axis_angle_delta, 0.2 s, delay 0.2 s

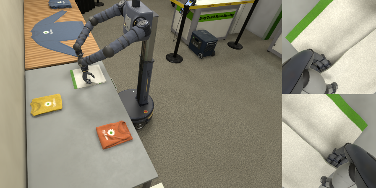R 489 -152 843, -71 -1 -70, 70 8 -71, 30, tips 15 25 124, 21 69 125, 4 70 125, -12 70 122, -28 72 109. L 492 76 845, -71 2 -71, -70 9 70, 31, tips 15 -24 124, 21 -70 125, 4 -70 125, -12 -71 122, -28 -72 110. Base. Camera 718 1495 2026, -34 -63 -69, -91 40 8

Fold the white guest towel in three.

right position: 4.0 0.0 0.4; rotation: 0.00 -1.00 -0.02 3.3; gripper: 4.0; thumb: 0.0 -0.5 0.0; index: 0.0 0.5 0.0; middle: 0.0 0.5 0.0; ring: 0.0 0.5 0.0; little: 0.0 0.5 0.0
left position: 4.0 0.0 0.4; rotation: -0.03 -1.00 0.03 3.5; gripper: 4.0; thumb: 0.0 0.5 0.0; index: 0.0 -0.3 0.0; middle: 0.0 -0.4 0.0; ring: 0.0 -0.3 0.0; little: 0.0 -0.3 0.0
base: 0.0 0.0 0.0
